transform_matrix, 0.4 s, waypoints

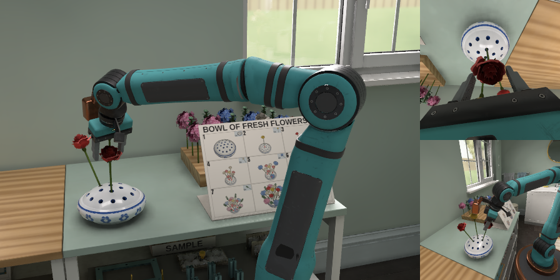R 347 416 995, 40 22 -89, -60 80 -8, 67. Base. Camera -901 122 1423, 95 0 -30, 0 -100 -1
matrix: -0.692 -0.598 0.404 0.347 -0.563 0.798 0.217 0.416 -0.452 -0.077 -0.889 0.995; gripper: 0.067
base: 0.000 0.000 0.000

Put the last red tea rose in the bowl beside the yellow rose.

matrix: -0.691 -0.599 0.405 0.341 -0.567 0.796 0.211 0.395 -0.450 -0.084 -0.889 1.048
